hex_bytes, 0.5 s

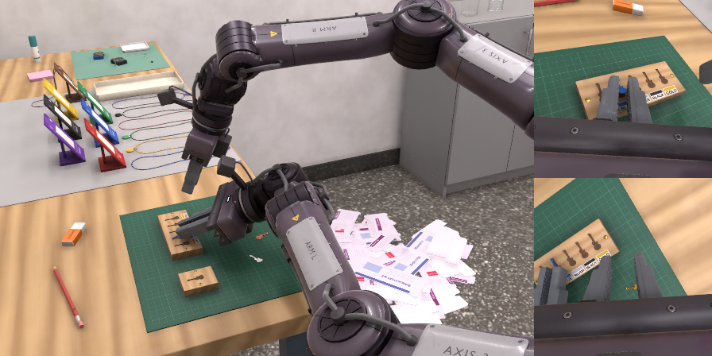R -161 497 913, -36 93 4, 13 1 99, 24. L -162 535 815, -87 46 19, 13 -15 98, 9. Camera 567, -2 48 88, 100 4 0

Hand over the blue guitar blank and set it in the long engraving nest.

8007FF7F57E97F97F6C727F17FB809800800800F15
